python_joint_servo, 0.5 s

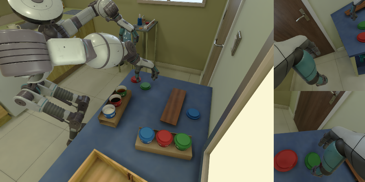R joints -15 138 48 116 74 -43 64, 747 -118 70, 0 0 -100, 95 31 1, 81, tips 22 7 153, 30 109 155, 6 109 154. L joints 148 68 -92 132 77 -77 57, 620 225 165, 0 1 -100, -99 16 0, 80, tips 21 -7 153, 30 -108 155, 6 -108 154. Torso joints 283. Camera 725 -859 631, -4 74 -67, 100 3 -3
right.servo_j([-0.268, 2.408, 0.841, 2.031, 1.297, -0.753, 1.110])
right.gripper.move(0.081)
right.move_thumb(0.022, 0.007, 0.153)
right.move_index(0.030, 0.109, 0.155)
right.move_middle(0.006, 0.109, 0.154)
left.servo_j([2.575, 1.196, -1.603, 2.311, 1.346, -1.351, 0.999])
left.gripper.move(0.080)
left.move_thumb(0.021, -0.007, 0.153)
left.move_index(0.030, -0.108, 0.155)
left.move_middle(0.006, -0.108, 0.154)
torso.move(0.283)

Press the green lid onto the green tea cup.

right.servo_j([-0.287, 2.407, 0.833, 2.037, 1.249, -0.740, 1.142])
right.gripper.move(0.080)
right.move_thumb(0.022, 0.010, 0.153)
right.move_index(0.030, 0.108, 0.155)
right.move_middle(0.006, 0.107, 0.154)
left.servo_j([2.574, 1.196, -1.603, 2.311, 1.346, -1.350, 0.998])
left.gripper.move(0.081)
